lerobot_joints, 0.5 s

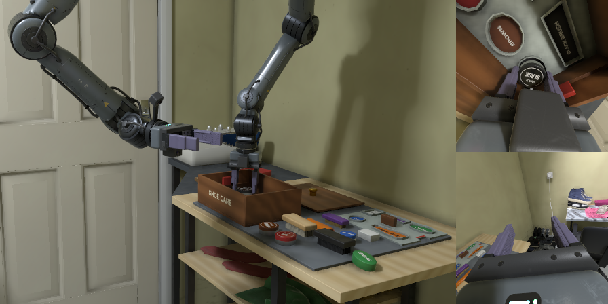R joints -17 40 -81 95 69 26 -151, 211 -130 302, 91 42 0, 42 -91 0, 76. L joints -45 33 -61 75 28 -23 6, -202 241 51, 0 0 -100, -71 -71 0, 54. Torso joints 772. Base. Camera 1313 -727 528, -84 50 -20, 51 86 2
{"right_j1.pos": -16.6, "right_j2.pos": 40.2, "right_j3.pos": -81.4, "right_j4.pos": 94.5, "right_j5.pos": 68.9, "right_j6.pos": 26.4, "right_j7.pos": -150.9, "right_grip.pos": 81, "left_j1.pos": -45.0, "left_j2.pos": 32.7, "left_j3.pos": -61.2, "left_j4.pos": 75.0, "left_j5.pos": 28.2, "left_j6.pos": -23.3, "left_j7.pos": 6.1, "left_grip.pos": 57, "t1.pos": 772.0, "forward.pos": 0.0, "left.pos": 0.0, "turn_left.pos": 0.0}

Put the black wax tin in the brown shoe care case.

{"right_j1.pos": -16.5, "right_j2.pos": 40.2, "right_j3.pos": -81.4, "right_j4.pos": 94.5, "right_j5.pos": 68.9, "right_j6.pos": 26.4, "right_j7.pos": -151.0, "right_grip.pos": 81, "left_j1.pos": -43.8, "left_j2.pos": 30.7, "left_j3.pos": -61.0, "left_j4.pos": 71.3, "left_j5.pos": 27.7, "left_j6.pos": -21.9, "left_j7.pos": 6.4, "left_grip.pos": 73, "t1.pos": 772.0, "forward.pos": 0.0, "left.pos": 0.0, "turn_left.pos": 0.0}
